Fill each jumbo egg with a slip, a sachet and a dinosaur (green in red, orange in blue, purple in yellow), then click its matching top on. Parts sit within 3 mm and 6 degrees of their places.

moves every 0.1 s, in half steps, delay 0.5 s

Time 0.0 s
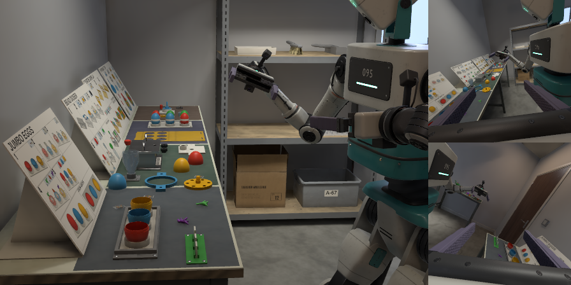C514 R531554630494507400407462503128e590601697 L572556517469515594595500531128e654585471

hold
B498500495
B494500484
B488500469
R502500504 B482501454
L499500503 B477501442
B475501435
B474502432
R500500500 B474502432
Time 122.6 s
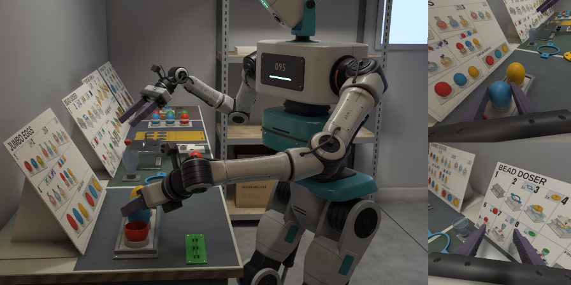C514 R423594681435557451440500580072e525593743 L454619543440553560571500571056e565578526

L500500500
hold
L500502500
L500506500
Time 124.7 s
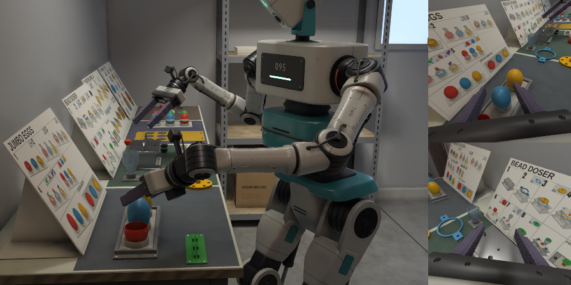C514 R439597688442558443430500571080e540595743 L456609540440553560571500571072e569575522

R584540538503476496500
R585542535503476496500
R583544534504478498500
R572542531504480498500
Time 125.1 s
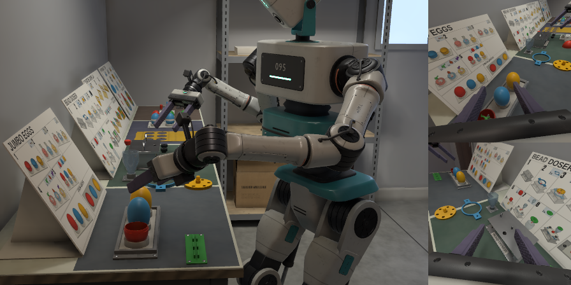C514 R458602696454560435418499557080e557595740 L461600535440553560571500571072e573572518

R555532524501484497500
R535520516501490497500
R514510506
hold
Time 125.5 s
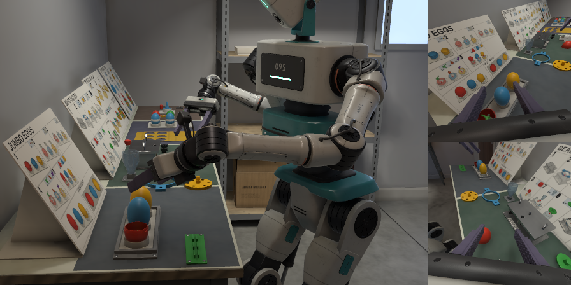C514 R477611704467562429409499542080e569593737 L461600535440552560571500571072e573572518

R500500500
hold
hold
hold
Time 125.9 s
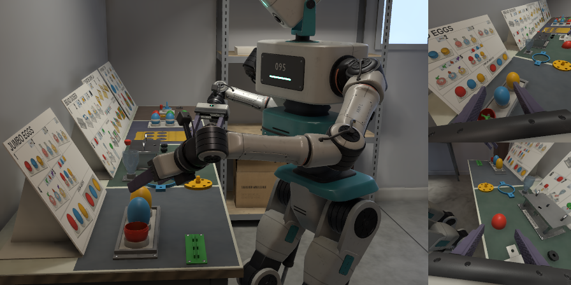C514 R490618709476563426405500531080e575591735 L461600535440553560571500571072e573572518

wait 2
R492512479
R485524458 L500502500
R482530446e491526478
R480530443
R482530446
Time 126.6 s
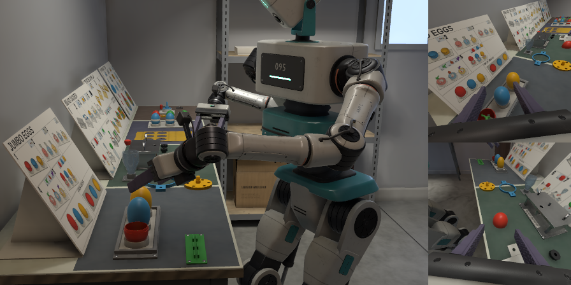C514 R490618709476563426405500531080e576591735 L461600535440553560571500571072e573572518

R484528454
R487522462
R492518471
R495514482
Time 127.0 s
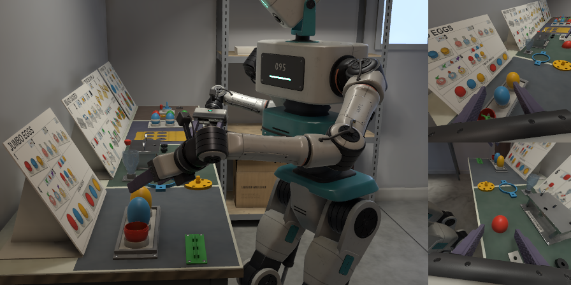C514 R487623702476563426405500530080e574594732 L461600535440553560571500571072e573572518

R496510493
hold
hold
R501500502500500500469
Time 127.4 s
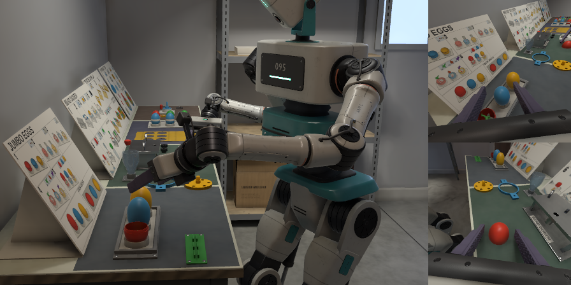C514 R484629691476563426405500530080e573598728 L461600535440553560571500571072e573572518

hold
hold
hold
hold
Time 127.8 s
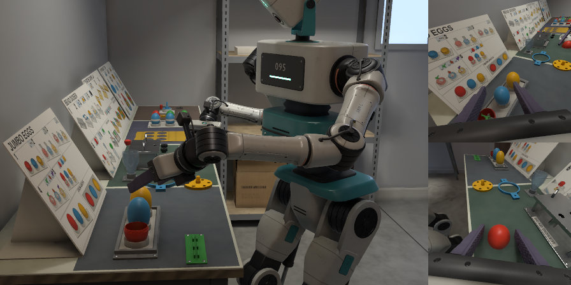C514 R483631689476563426405500531080e572599727 L461600535440553560571500571072e573572518

hold
R500496500
R500478500
R500458500500500500495
R503438505
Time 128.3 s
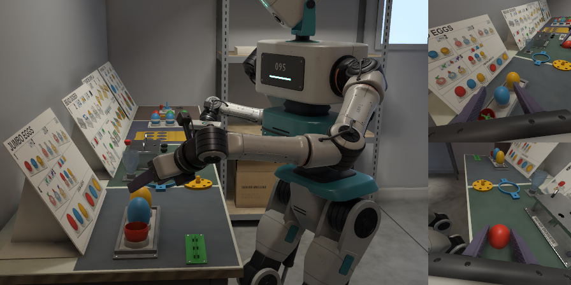C514 R483631689476563426405500530054e572599727 L461600535440553560571500571072e573572518

R503426510
R503434510
R504452507
R502474504
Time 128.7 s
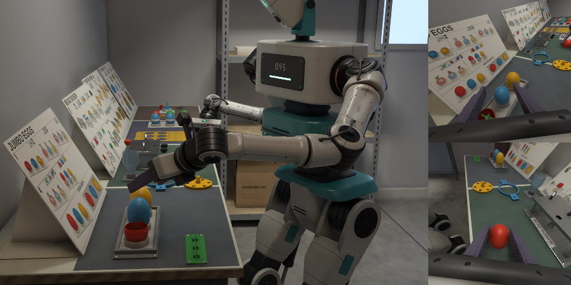C514 R483628689476563426405500531052e572599728 L461600535440553560571500571072e573572518

hold
hold
R500500500
hold
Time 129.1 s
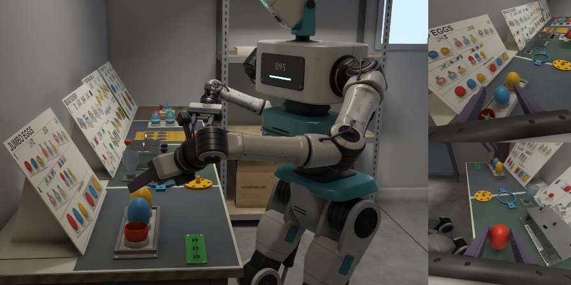C514 R483613691476564427405500531051e570595733 L461600535440552560571500571072e573572518

hold
R485490483493504495500 L511496474500492500500
R467478465487510488500 L526492446499484498500
R454468449483514484500e449518506 L539490422499476498500
R446462438478518482500e443522502 L545490408499470498500
R442460426477518480500e437520503 L549488401499470498500
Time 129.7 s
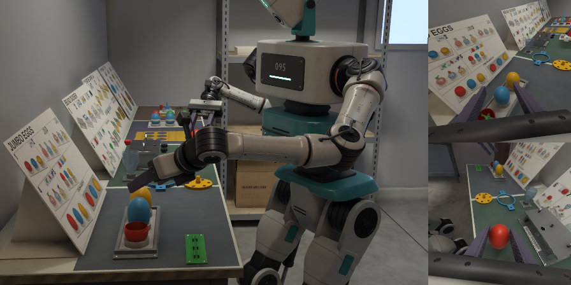C514 R484611691476563426405500531051e570595735 L461600535440553560571500571072e573572518

R442462417477516480500 L550488400498470496500
R447466413479514481500 L549486399498470496500
R452470410482512482500 L550488400501470497500
R456476405485508483500 L549488403499468498500
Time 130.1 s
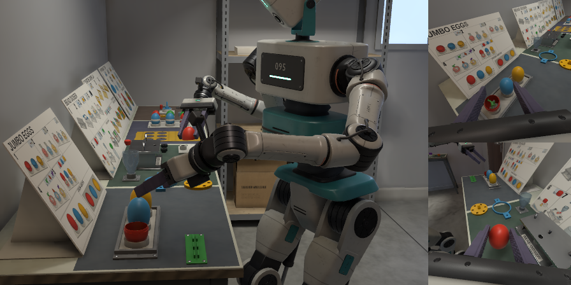C514 R477607684476558422407510536051e563597736 L467599524434553553562500578072e581571515

R461480401486504485500 L549488406498470496500
R467484400488502486500 L540492424499478498500
R472488397491500487500 L526494446499484498500
R477490397492498488500e425510462 L513498473499490498500
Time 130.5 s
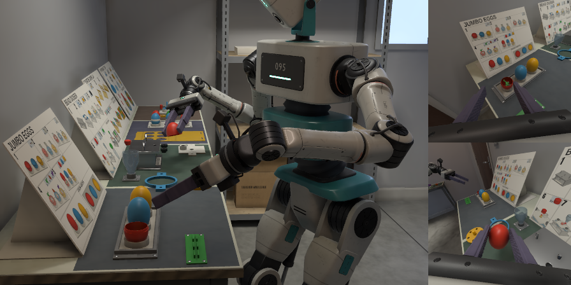C514 R464598664475548416416533544051e547600737 L479596499424556533539500592072e596568511

R481492395492498488500e427512449
R484492394495496489500e427510445 L500500500
R489494394496494493500e431508439
R493494394497494495500e438506431
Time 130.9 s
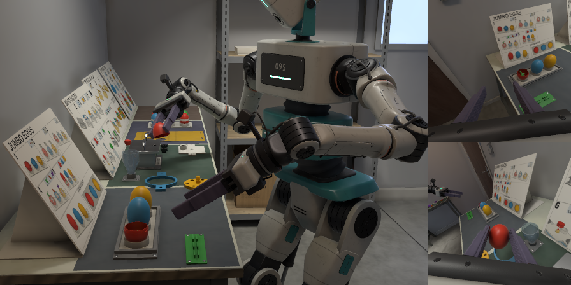C514 R456594642479543412422547541051e529602735 L489594481420557517521500598072e605564509

R498496394500492496500e442504422
R500496394501492497500e448502414
R500498394502492499500
R504500393504492500500
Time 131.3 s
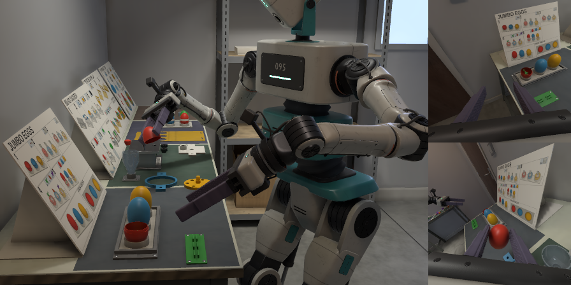C514 R451592619485540410426556537051e511603725 L489593479419558514518500598072e607563509

R506500394505490502500
R509500394505490504500
R513502393505490506500
R515504393509490509500e481476404
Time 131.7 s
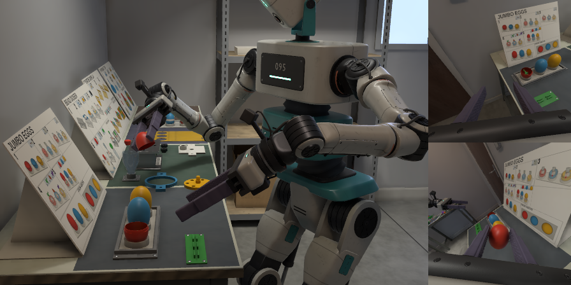C514 R451591595492541409426558532051e498604708 L489593479420558514518500598072e607563509

R516506395511490512500e485472404
R518506394510490515500
R516510395512492519500
R515516398513492525500
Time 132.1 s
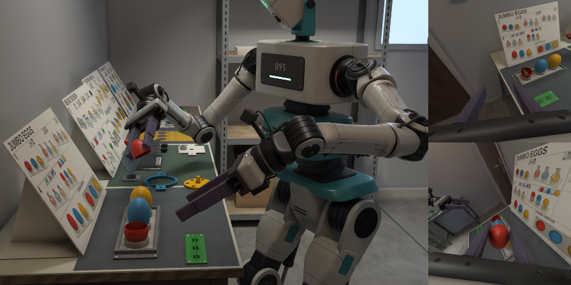C514 R452592572498544410422556529051e489601689 L489593479420558514518500598072e607563509

R513522402513492529500
R510526410515496533500
R507528420514498536500
R506528428512496537500
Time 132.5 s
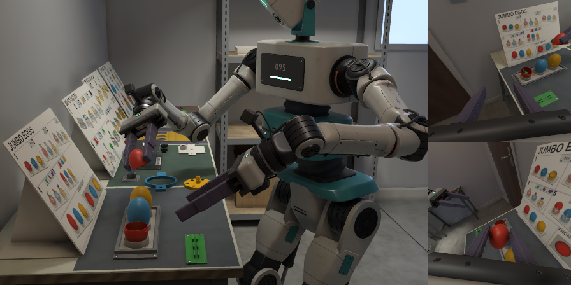C514 R454593552501550414417548527051e485594668 L489593479420558514518500598072e607563509

R504528433512496532500
R504532451508498525500
R503534471505498515500e512486480
R504524489e502492495
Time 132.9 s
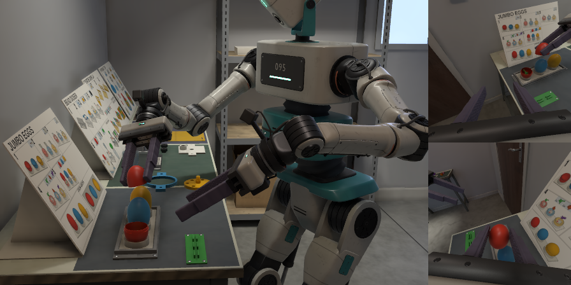C514 R457598528492560420407524527051e485585651 L489593479420558514518500598072e607563509

hold
R502500499
hold
R502502499
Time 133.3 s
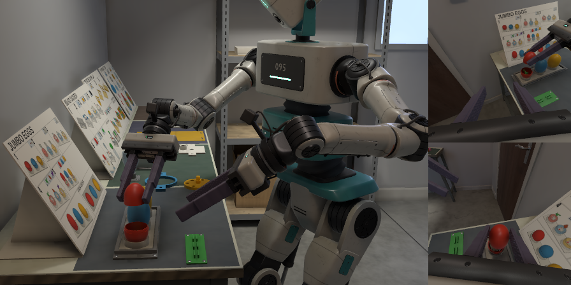C514 R457605516480563425404501526051e490577638 L490593479419558514518500598072e607563509

R501518497
R501534497
R501540497
R501540497498500501500
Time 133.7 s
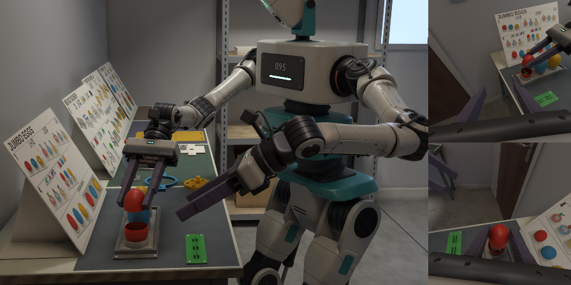C514 R457607515480563425403500526051e490576638 L489593479419557514518500598072e607563509

R500534500e499506503
R500526500e493498504
R498522501
R500520500500500500504
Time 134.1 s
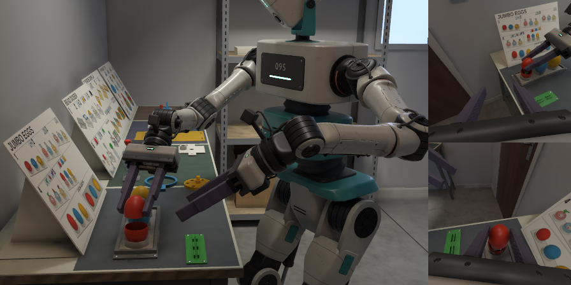C514 R458612515480563425403500526051e491577637 L489593479419558514518500598072e607563509

R500526500
R500528500502500499504
hold
hold
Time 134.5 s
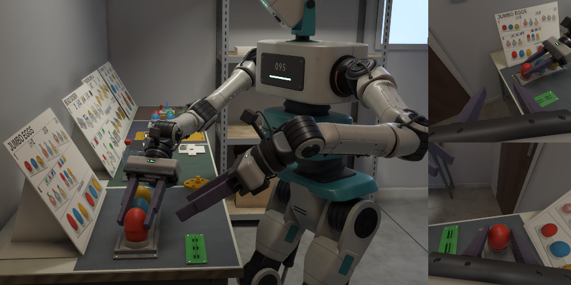C514 R458618514480563425403500526055e491578638 L489593479419557514518500598072e607563509

R500516500504502498504
R500506500
R500500500 L499502498
R500494500
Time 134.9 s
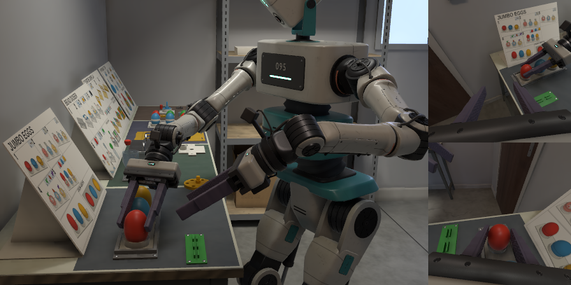C514 R458620515480561424403500526056e491579638 L490593479419557514518500598072e607563509

hold
hold
hold
hold
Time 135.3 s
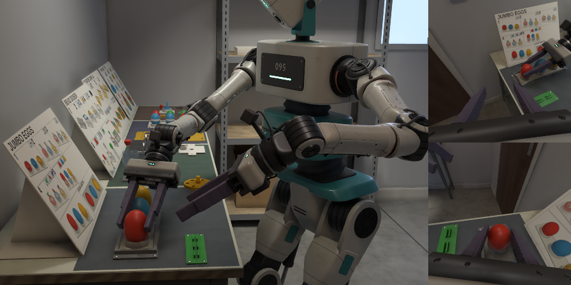C514 R458620514480562424403500526056e491579638 L490593479419557514518500598072e607563509

R500504500
R500508500500500500516
R500508500
hold
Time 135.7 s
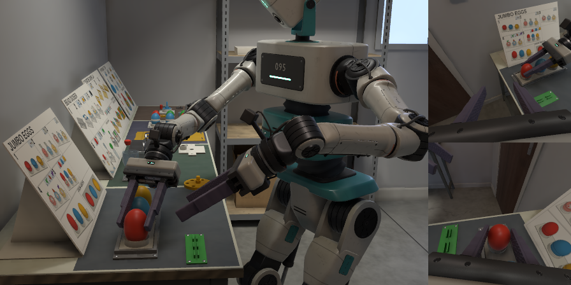C514 R458619515480563425404500526056e491579638 L489593479419557514518500598072e607563509

hold
hold
hold
R500496500
R501476506
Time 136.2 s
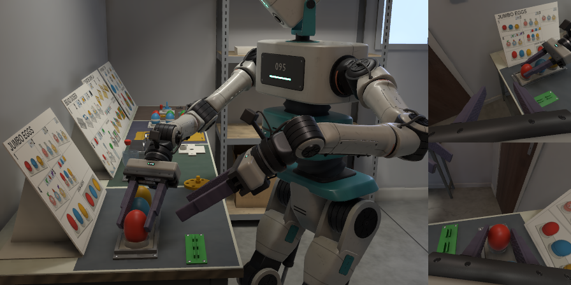C514 R458620514480563425403500526056e491579638 L490593479419557514518500598072e607563509

R502452513
R505436518
R505426520
R505412522
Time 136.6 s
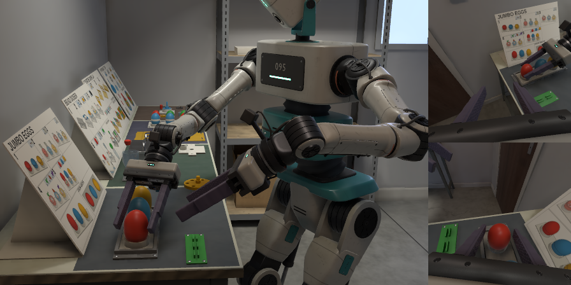C514 R458620515480563425404500526072e491579638 L490593479419557514518500598072e607563509

R506404524
R505420520
R505444513
R503472505
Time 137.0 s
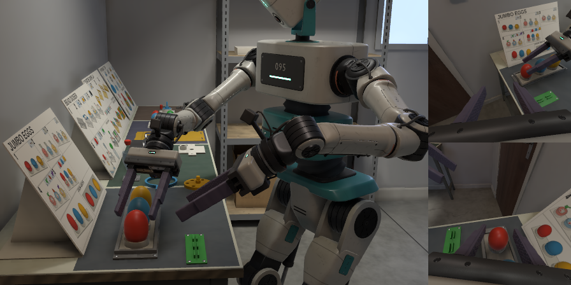C514 R458611517480563425404500526072e488578641 L489593479419557515518500598072e607563509

hold
R500500500
hold
hold
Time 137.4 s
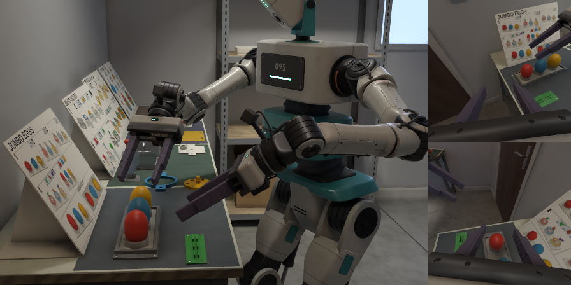C514 R459592522479563425404500526072e482573644 L490593479419557515518500598072e607563509

hold
hold
hold
hold
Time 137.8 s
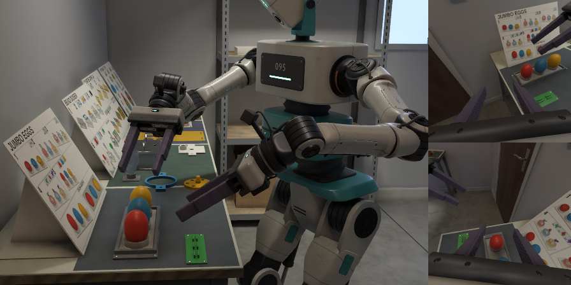C514 R460589523480563425404500526072e482572644 L489593479419557515518500598072e607563509

hold
hold
hold
hold
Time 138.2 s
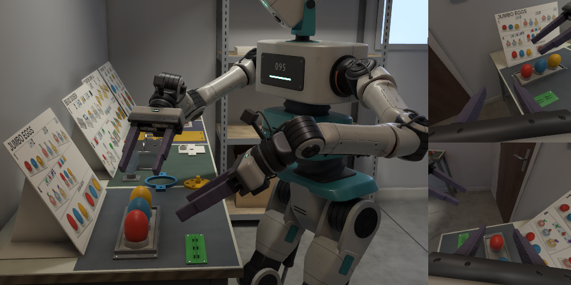C514 R460588523480563425404500526072e482572644 L489593479419557514518500598072e607563509

hold
hold
hold
hold
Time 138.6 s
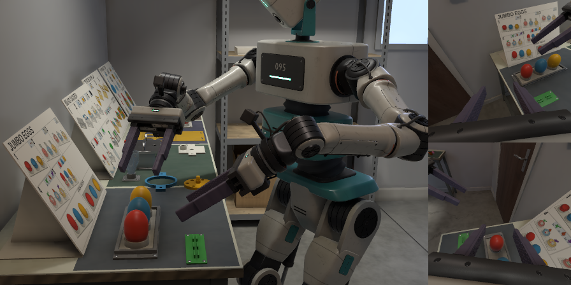C514 R460588523480563425404500526072e482572644 L489593479419557514518500598072e607563509

done
